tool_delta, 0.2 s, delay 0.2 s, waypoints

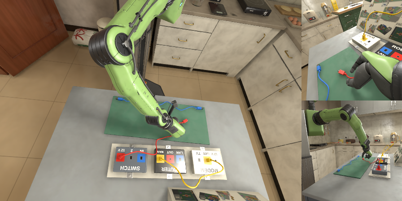R 225 638 252, 34 73 59, 63 28 -72, 11, tips 15 28 124, 15 65 125, 6 43 74, -10 41 66. Base. Camera 1538, 11 86 50, 99 -12 0

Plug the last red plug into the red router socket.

R515507519478506497499t500500500i500500500m500499499r500501499 B500500500
